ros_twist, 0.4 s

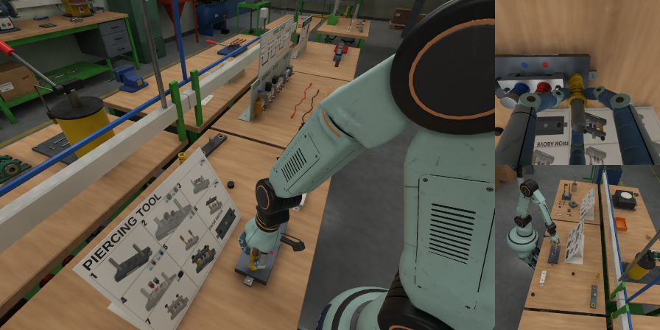R 296 -94 95, 12 5 -99, 52 85 11, 25, tips 0 -21 146, 17 10 146, -17 10 147. Base. Camera 219 221 704, 25 -71 -66, -93 -37 4

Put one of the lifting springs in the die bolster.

twist: {linear: {x: 0.000, y: 0.000, z: 0.000}, angular: {x: 0.00, y: 0.00, z: 0.00}}
gripper: {position: 0.042}
thumb: {thumb_x: 0.000, thumb_y: -0.029, thumb_z: 0.003}
index: {index_x: 0.032, index_y: 0.017, index_z: 0.005}
middle: {middle_x: -0.034, middle_y: 0.019, middle_z: 0.005}
cmd_vel: {linear: {x: 0.000, y: 0.000}, angular: {z: 0.000}}
